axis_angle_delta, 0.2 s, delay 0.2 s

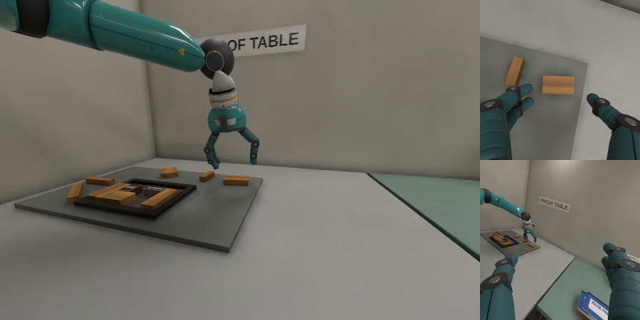R 355 -231 1268, 52 85 -7, 82 -47 33, 126, tips 0 -75 146, 12 74 147, -12 74 147. L 485 411 985, 33 14 -93, 62 -78 10, 82, tips 0 50 146, 12 -49 147, -12 -49 147. Base. Head 46 13. Camera 173 67 1096, 68 70 -23, 72 -70 0

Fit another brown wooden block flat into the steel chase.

left position: 0.9 0.6 -1.2; rotation: -0.35 0.94 0.00 8.1; gripper: 8.2; thumb: 0.0 0.0 0.0; index: 0.0 0.0 0.0; middle: 0.0 0.0 0.0
base: 0.0 0.0 0.0
